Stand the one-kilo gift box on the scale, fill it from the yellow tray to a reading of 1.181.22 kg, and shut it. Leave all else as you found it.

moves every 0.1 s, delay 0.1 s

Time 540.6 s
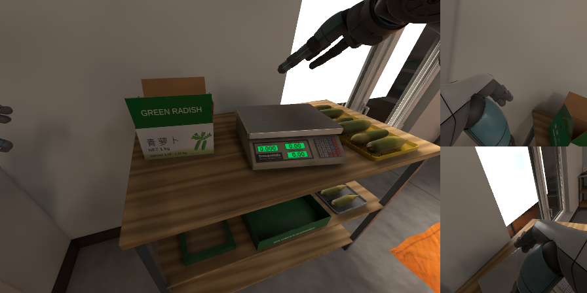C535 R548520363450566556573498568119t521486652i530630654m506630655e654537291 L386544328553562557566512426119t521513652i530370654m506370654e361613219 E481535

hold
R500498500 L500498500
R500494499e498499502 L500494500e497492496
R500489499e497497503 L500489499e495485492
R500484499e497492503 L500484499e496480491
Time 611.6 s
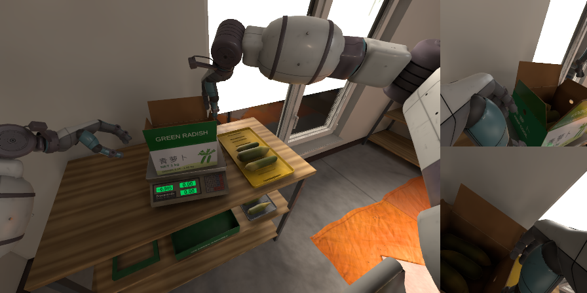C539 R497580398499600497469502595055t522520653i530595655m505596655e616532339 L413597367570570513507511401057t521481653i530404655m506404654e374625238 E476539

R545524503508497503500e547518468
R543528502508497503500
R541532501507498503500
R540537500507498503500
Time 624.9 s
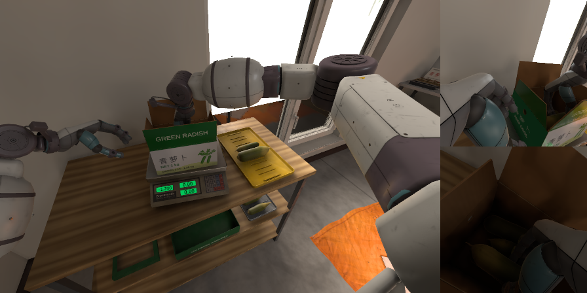C539 R463616387511590457478544587036t522528653i530584654m506584654e574539356 L413597367570570513507511401057t521481653i530404655m506404654e374625238 E476539

Rt501514497i500491498m500496499 Lt500501500i500498500m500498500
Rt500506499i500496499m500498499 Lt500505500i500495500m500495500
Rt500499500i500501500m500501500 Lt500508500i500492500m500492500
Lt500510500i500490500m500490500
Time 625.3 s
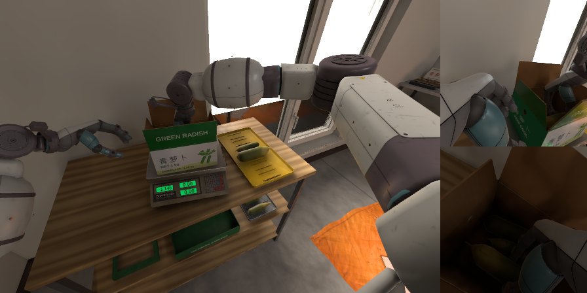C539 R463616387511590457478544587037t522527653i530585655m506584654e574539356 L413597367570570513507511401063t521484653i530400655m506400654e374625238 E476539

Rt500499500m500501500 Lt500511500i500489500m500489500
Rt500499500i500501500m500501500 Lt500511500i500489500m500489500
Rt500497500i500503500m500503500 Lt500511500i500489500m500489500
Rt500497500i500503500m500505500 Lt500511500i500490500m500489500
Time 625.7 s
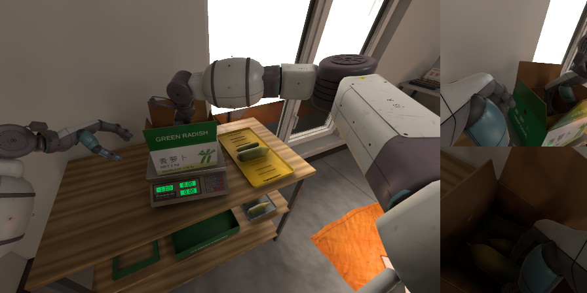C539 R463616387511590457478544587040t522526653i530586655m506585654e574539356 L412597367570570513507511401090t521497653i530386655m506387654e374625238 E476539

Rt500498500m500505500 Lt500511500i500490500m500489500
Rt501500500i500501500m500504500 Lt500511499i500491499m500489500
Rt500501500m500504501 Li500493499m500492500
hold
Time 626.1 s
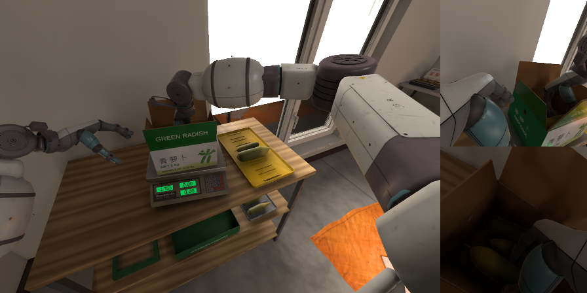C539 R463615387511590457478544587045t522524653i530589655m506588654e574539356 L412597367570570513507511401119t521512652i530373654m506372655e374625238 E476539

Rt500501500
R500501500500500500500
hold
R500496501
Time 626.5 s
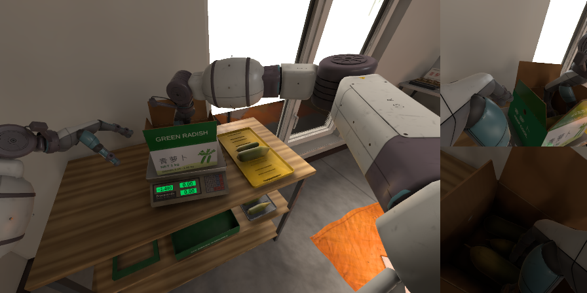C539 R463615387511590457478544587044t522524653i530589655m506589654e574539356 L412597367570570513507511401119t521513652i530372654m506370655e374625238 E476539

R500489502
R501477505500500501500i500501500
R504467507501501502500i500502500
R508457509502501503500e512481496
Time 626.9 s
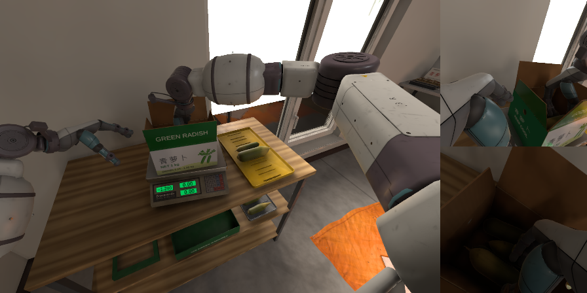C539 R464609388510590458478544587046t522525653i530590655m506591655e576536355 L413597367570570513507511401119t521513652i530372654m506370655e374625238 E476539

R512451509502500504500e517479494
R515449511502500505500e522480492
R517452512503501506500 L501500500
R521461512503502508500
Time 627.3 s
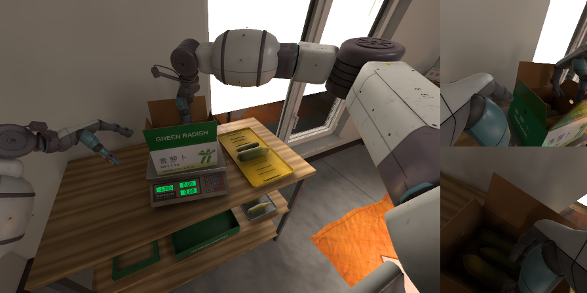C539 R468589393503592461476539589046t522525653i530591655m506591655e584528353 L412597367570570513507511401119t521513652i530372654m506370655e374625238 E476539

R525469511504502509500 L502500501
R531481511505502512500 L503499501
R535490512506502514500 L505499501
R540500512507502515500e556516475 L505499501500499500500
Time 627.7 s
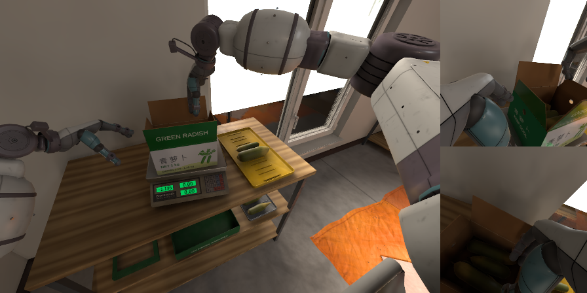C539 R479577398488594468474528592046t522525653i530591655m506591655e602530346 L413597367570570513507511401119t521513652i530372654m506370655e375625239 E476539

R542506512507502516500e560519469 L506499502
R543509511508502518500e559522465 L505499501
R542511511508503518500e556522462 L506499501
R536515509507503517500 L506499501500499500500
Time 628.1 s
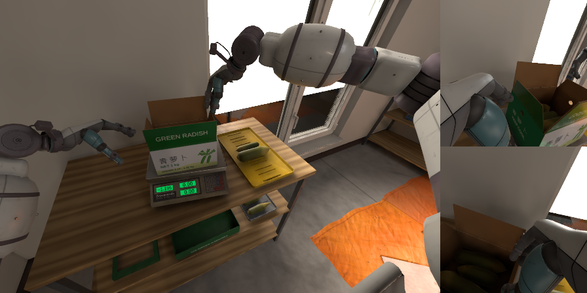C539 R495579403465592479472511595046t522525653i530591655m506591655e626538332 L415597367570570513508511401119t521513652i530372654m506370655e375625239 E476539

R527520507507502517500 L508498502
R514528504506502515500 L509500503
R503532502506502513500 L509499503500499500500
R496528501504502510500 L507499503
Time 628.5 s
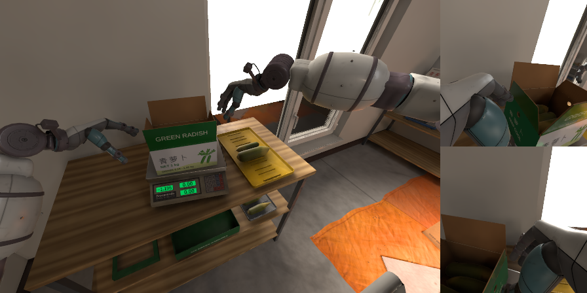C539 R504588406445583490474495597046t522525653i530591655m506591655e637546322 L419596368570570514509511401119t521513652i530372654m506370655e376626241 E476539

R496520499503501507500 L505500502
R498508499
R500503499
hold
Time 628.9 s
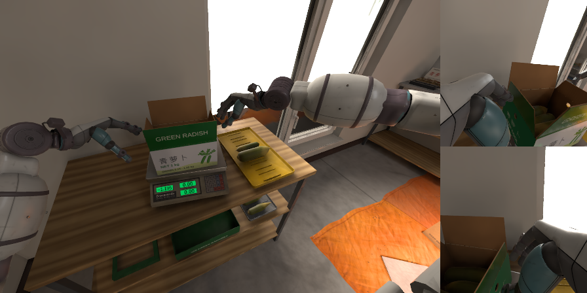C539 R503594406438578494476489597046t522525653i530591655m506591655e638548320 L421596369570570515510511401119t521513652i530372654m506370655e377626241 E476539

L500500500
R499500501i500498500m500498500 L501500500
R496500500t499504501i500495500m500494500 L505499501
R491499498t499507501i500492500m500491500 L510499503
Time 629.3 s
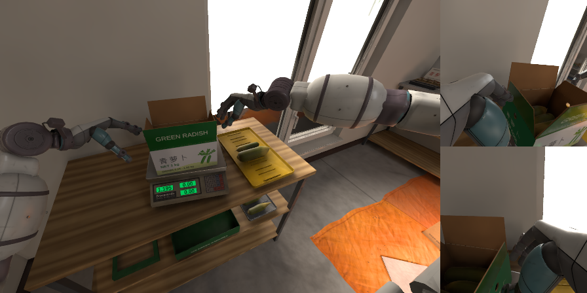C539 R502594406438578494476489597045t522525653i530590655m506590655e638548321 L421596369570570515510511401119t521513652i530372654m506370655e377626241 E476539

R483498496t500510500i500490500m500490499 L518498505
R476497494t500511500i500489500e487498513 L526498507499500501500
R471500493499500500500t500505500i500494500m500494500 L530502508499500502500
R470502493t500503500i500496500m500495500 L530506508499499503500
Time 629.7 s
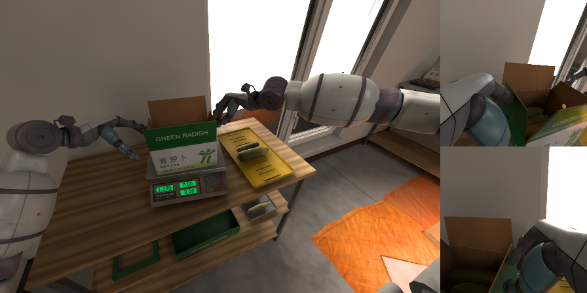C539 R495593404438579494476489597022t521536653i530578655m506580654e633548325 L430595371569571514510510401119t521513652i530372654m506370655e381627246 E476539

R471509493m500501500 L528513506499499508500i500498499
R474515493501501499500t500506499i500495499m500500499 L525517505499499512500
R479521495502501496500t501511497i500492498m500498499 L519522504499499514500
R485525496502501492500t501515496i500490497m500495499 L512522503499499513500
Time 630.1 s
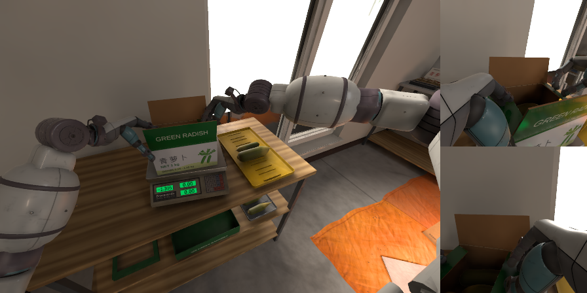C539 R483598401439579494477490597015t521540653i530573654m506578654e626551332 L441601373559579514510510401119t521513652i530374655m506369654e383627250 E476539

R492520498502501492500i500494498e488501509 L505514501499499509500i500496499
R497512499501501494500t499493502i500507501m500500501
R500504500t499490503i500508502 L499497500
R502500500 L497492499500500498500t501501500
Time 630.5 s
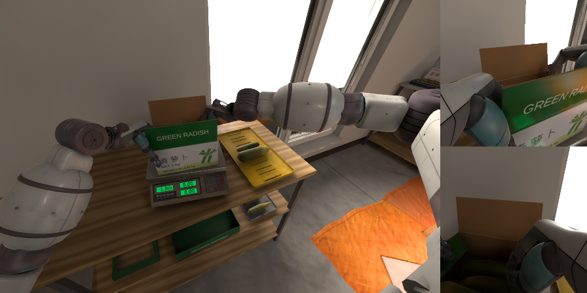C539 R480605401447585496477490597006t522546652i530571653m506574654e623551335 L442607374551585514510510401119t521513652i530371654m506369654e383626250 E476539

R506488502500500502500i500502501 L488481498500500495500
R510476503500499505500 L478473496501501493500
R521471502500499508500 L464474496501501492500
R533473500501499510500 L456483497501501491500
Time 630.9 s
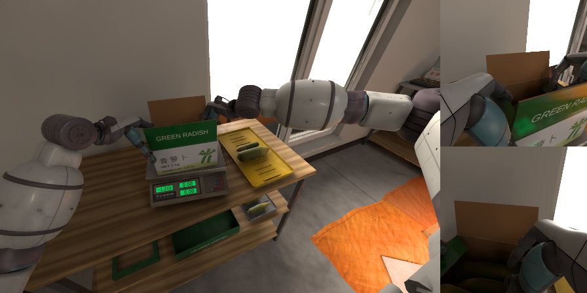C539 R483599402444582496477489597014t521541653i530575655m506575654e627550330 L436598373557581514510511401119t522514652i530370654m506369654e379623249 E476539

R539478494501498510500 L459490508501500492500
R539483486502498509500 L468493522501500493500
R531490473502499507500 L478496538500499495500
R522496460501499505500 L485498548500498496500
